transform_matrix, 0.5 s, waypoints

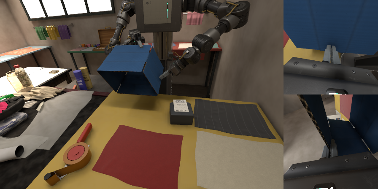R 467 -26 1157, 82 53 -24, -27 -2 -96, 3. L 542 119 997, 3 -77 -64, -100 -4 0, 4. Base. Camera 1287 268 1366, -78 -31 -54, -32 94 -8
right matrix: 0.513 -0.269 0.815 0.467 -0.849 -0.018 0.528 -0.026 -0.127 -0.963 -0.238 1.157; gripper: 0.003
left matrix: 0.025 -0.999 0.028 0.542 -0.639 -0.038 -0.769 0.119 0.769 0.001 -0.639 0.997; gripper: 0.004
base: 0.000 0.000 0.000

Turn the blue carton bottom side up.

right matrix: 0.514 -0.259 0.818 0.467 -0.849 -0.017 0.528 -0.028 -0.123 -0.966 -0.228 1.158; gripper: 0.000
left matrix: 0.016 -0.999 0.034 0.542 -0.461 -0.038 -0.886 0.036 0.887 -0.001 -0.462 0.985; gripper: 0.007
